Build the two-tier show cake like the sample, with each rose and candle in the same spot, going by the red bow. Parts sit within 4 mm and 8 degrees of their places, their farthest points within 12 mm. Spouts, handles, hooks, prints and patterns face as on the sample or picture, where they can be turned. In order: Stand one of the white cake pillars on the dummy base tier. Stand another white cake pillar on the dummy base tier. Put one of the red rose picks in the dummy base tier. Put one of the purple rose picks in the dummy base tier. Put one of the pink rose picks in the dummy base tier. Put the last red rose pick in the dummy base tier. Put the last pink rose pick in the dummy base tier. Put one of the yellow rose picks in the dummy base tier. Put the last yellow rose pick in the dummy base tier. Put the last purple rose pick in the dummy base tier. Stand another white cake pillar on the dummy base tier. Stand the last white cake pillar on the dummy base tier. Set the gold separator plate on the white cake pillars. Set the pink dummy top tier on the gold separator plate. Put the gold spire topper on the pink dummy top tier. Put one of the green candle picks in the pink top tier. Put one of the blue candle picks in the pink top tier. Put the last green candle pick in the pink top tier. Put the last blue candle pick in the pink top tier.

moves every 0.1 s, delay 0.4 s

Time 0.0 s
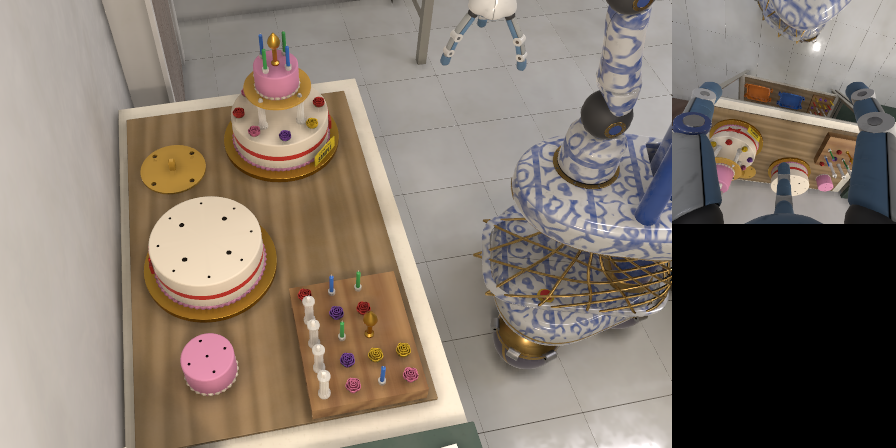C552 R570718524500600500491500400142t500418647i571541647m429541647e638696542

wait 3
Re503496500
Re505492501
Re505491501
Re506490501
R500501500e506489501
Re507487501
Re507485501
Re507483501
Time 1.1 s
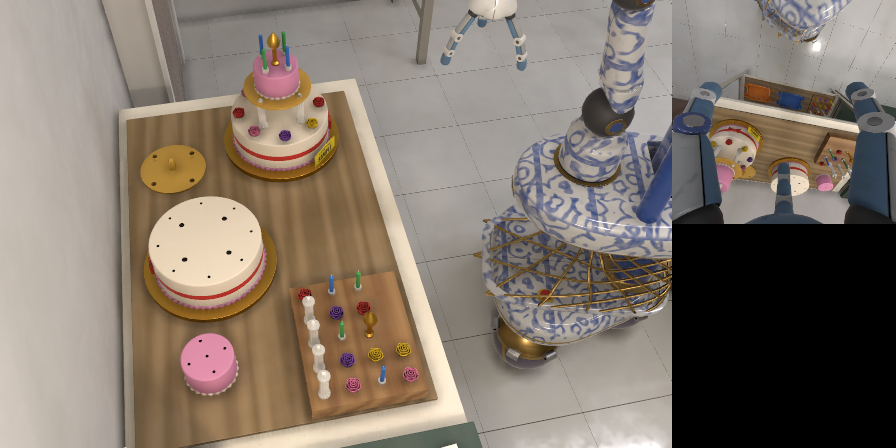C552 R570718524500600500491500400142t500418647i571541647m429541647e640694542

Re507482501
R500500500e507482501
Re507481501
Re507480501
Re506479501
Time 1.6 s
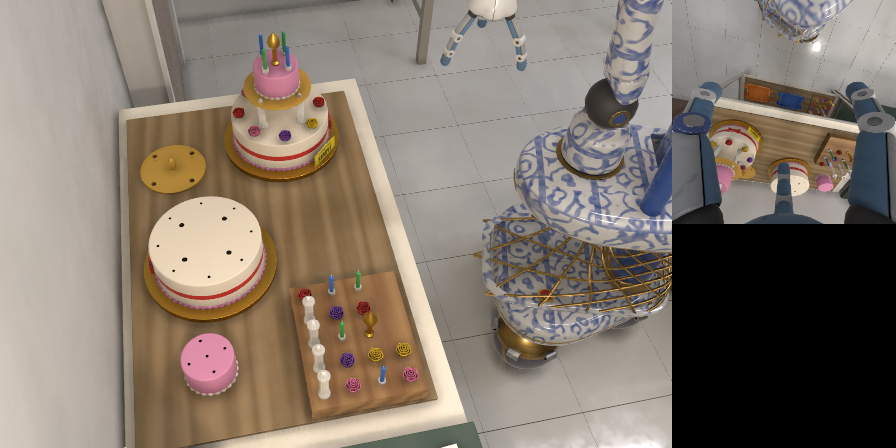C552 R570718524500600500491500400142t500418647i571541647m429541647e643686543

R500500500e506479501
Re505479501
Re504479500
Re504479500
Re503479500
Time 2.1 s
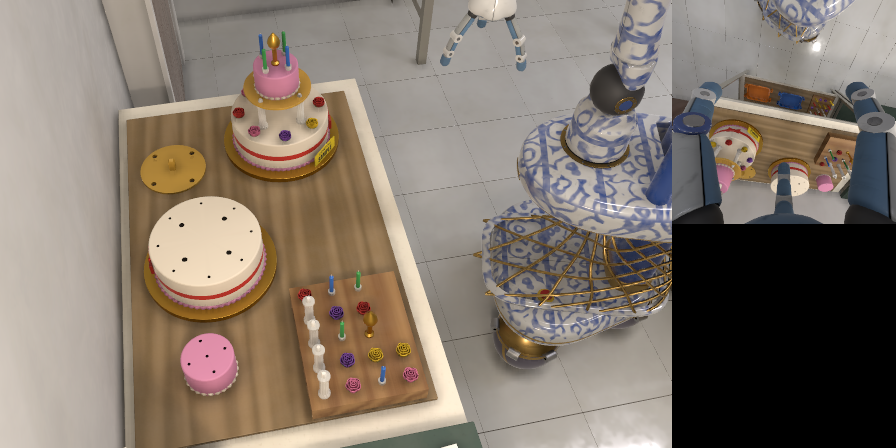C552 R570718524500600500491500400142t500418647i571541647m429541647e646676544

Re503479501
Re502479501
Re501479500
Re501479500
Re500479500
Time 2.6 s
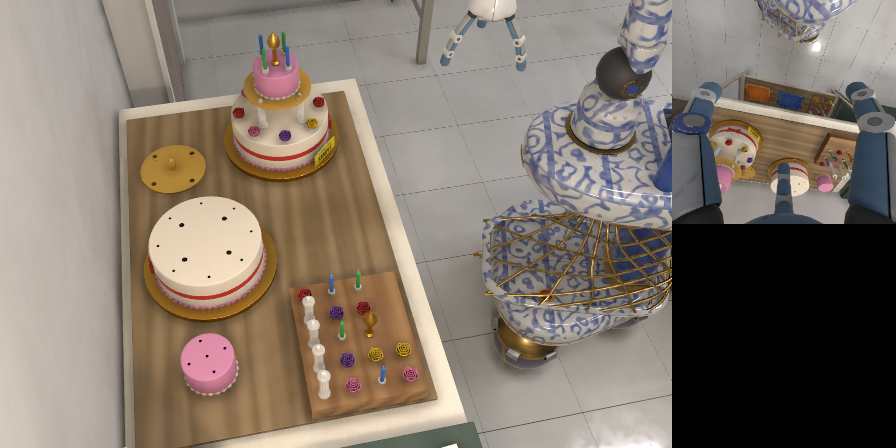C552 R570718524500600500491500400142t500418647i571541647m429541647e649664544

Re500479500
Re499479500
Re498479500
Re498479499
R500499500e497479499
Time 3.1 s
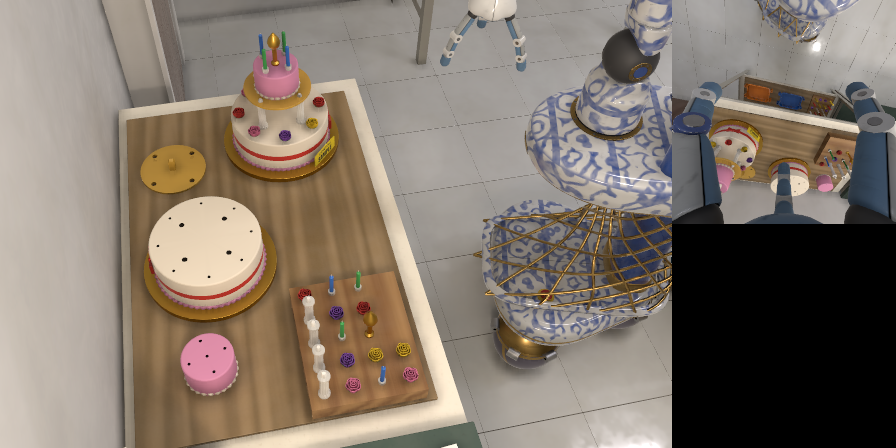C552 R570718524500600500491500400142t500418647i571541647m429541647e649653544

Re497479500
Re497482500
Re497486500
Re498489500
Re498490499
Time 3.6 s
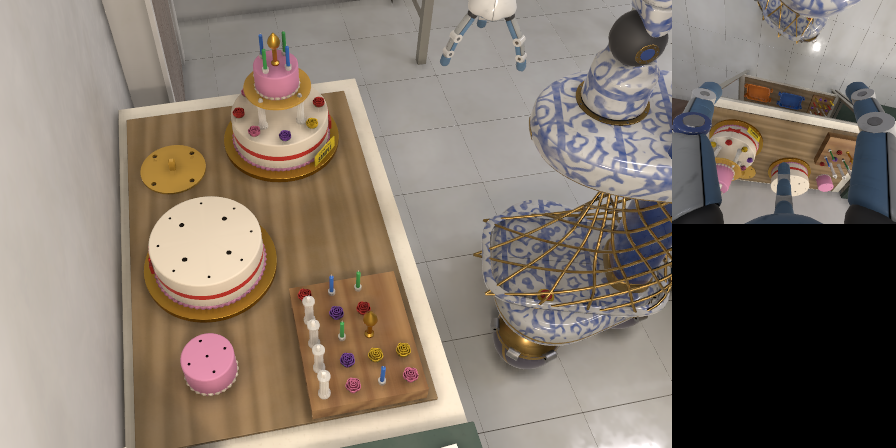C552 R570718524500600500491500400142t500418647i571541647m429541647e648641544

Re498491499
hold
R500499500e499495500
R500498500e499496500
hold
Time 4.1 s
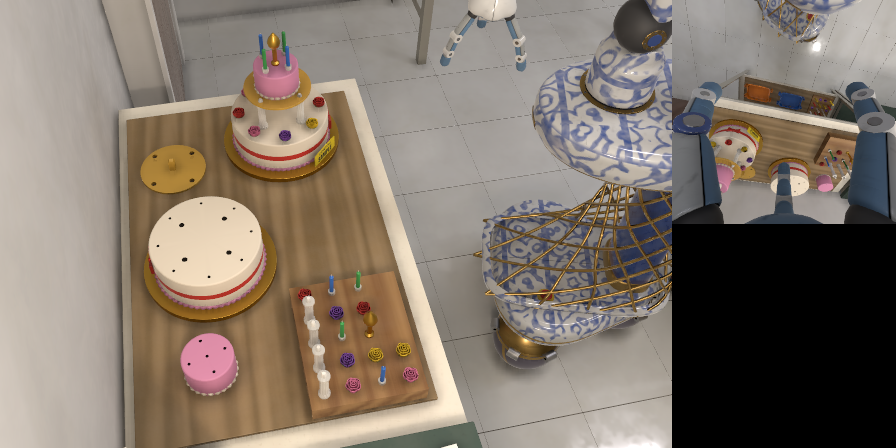C552 R570718524500600500491500400142t500418647i571541647m429541647e646634543

hold
R495505496t500502500i499499500m501499500
R489511491t500507500i494497500m506497500
R481519485t500512500i490494500m510494500
R474525480500501500500t500511500i490495500m510495500
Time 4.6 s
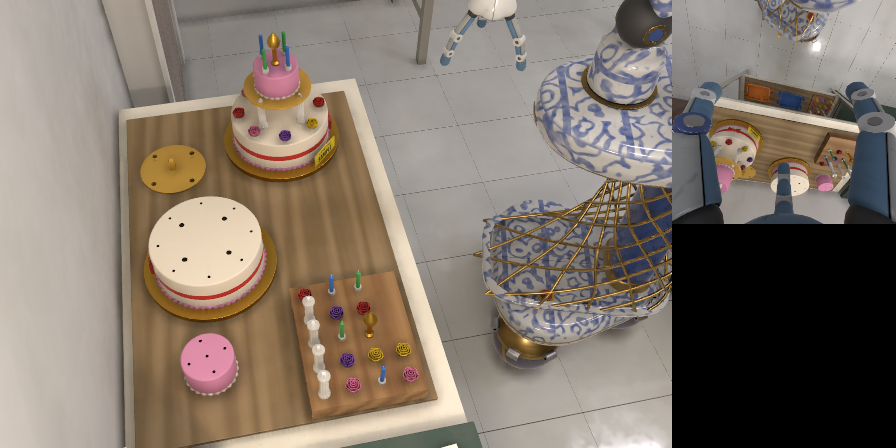C552 R570718524500600500491500400142t500418647i571541647m429541647e645631543

R469531475500502500500t500508499i491495499m509495499
R467534473500502501500t500506500i491495500m509495500
R467535473499502501500t500505500i491494500m509494500
R467534473t500506500i490494500m510494500
R468532475499501501500t500507500i490494500m510494500
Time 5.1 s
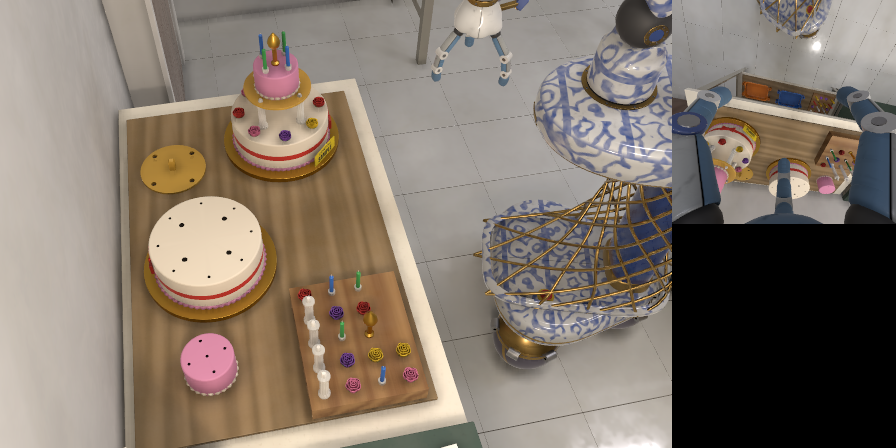C552 R564724520501600500490500400128t500428647i562536647m438536647e634633541

R473528478t500508500i490494500m510494500
R480520484500501502500t500508500i490494500m510494500
R487512490t500508500i490494500m510494500
R494505495t500508500i489494500m511494500
Rt500509500i489494500m511494500
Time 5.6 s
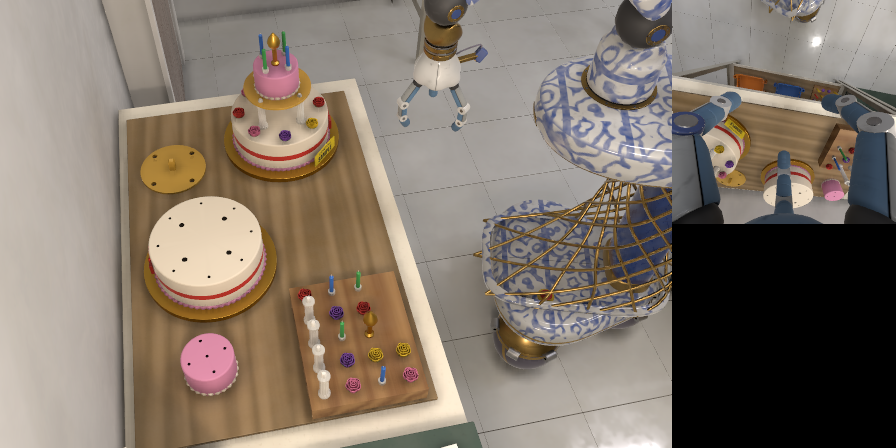C552 R545744504501600500487500401095t500440647i546527647m454527647e610643534

R500500500t500512500i489494500m511494500
Rt500512500i489494500m511494500
Rt500512500i495497500m505497500
Rt500512500i496497500m504497500
Rt500509500i499499500m501499500 B503501502
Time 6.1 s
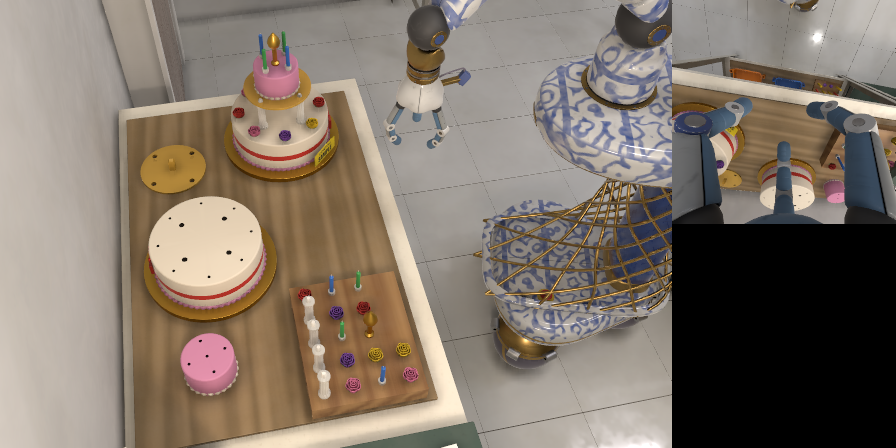C552 R539751499500600500486500401066t500452647i533519647m467519647e603648530

Rt500505498i490494496m510494496 B507504504
Rt500502500i499500500m501500500 B513508508
Rt500503499i497499499m503499499 B519512511
Rt500509497i492496496m508496496 B525515515
Rt500502501i503501501m497501501 B529518517
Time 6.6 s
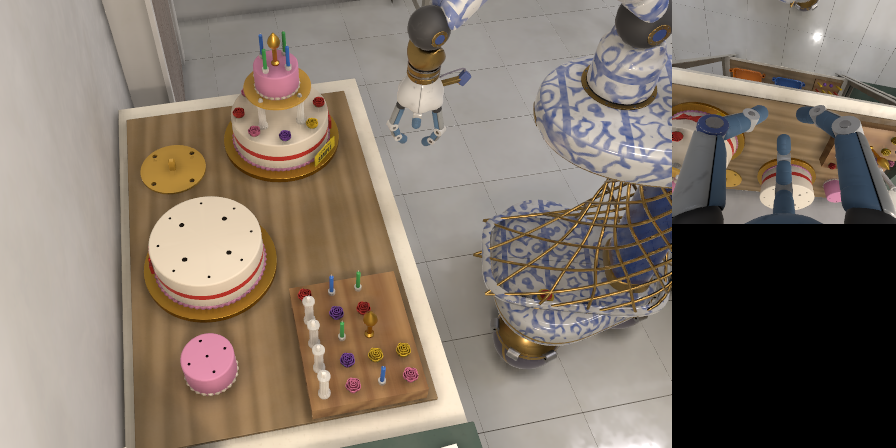C552 R539751498500600500486500401035t500472647i521512647m479512647e603648530

B533520520
Rt500497502 B537522522
B540524524
Ri501501500m499501500 B542526525
B543527527
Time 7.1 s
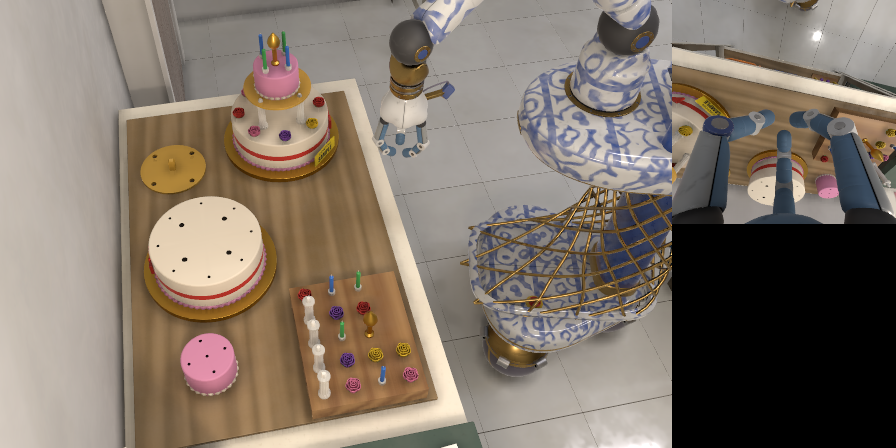C552 R529751487500600500491500400019t500479645i514508644m486508644e592648522

B544527527
B544527526
B543526525
B541525525
B538524524
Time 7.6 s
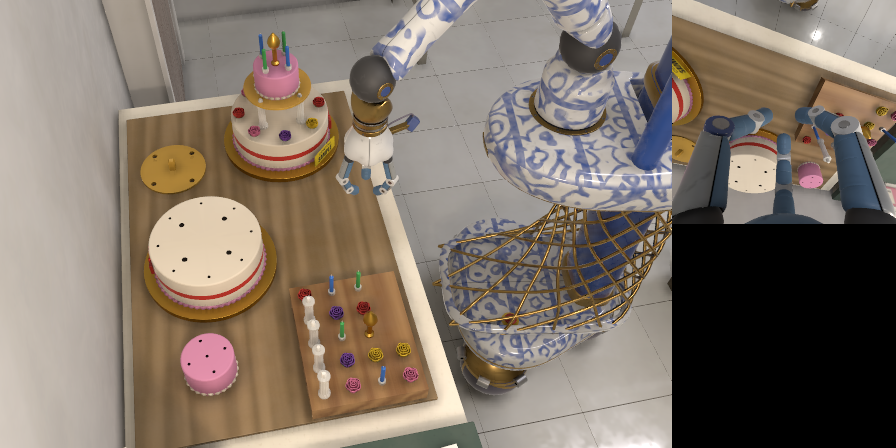C552 R513751463500600500500500400031t500476647i520512647m480512647e572648503

B536522522
B532519519
B528517516
B523514513
B517510511
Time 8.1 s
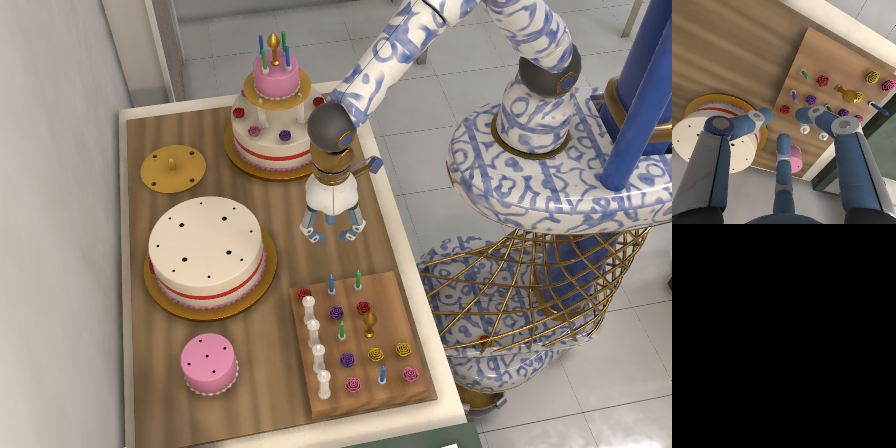C552 R498751439500600500509500400031t500476647i520512647m480512647e553648482

B512507508
hold
hold
hold
hold
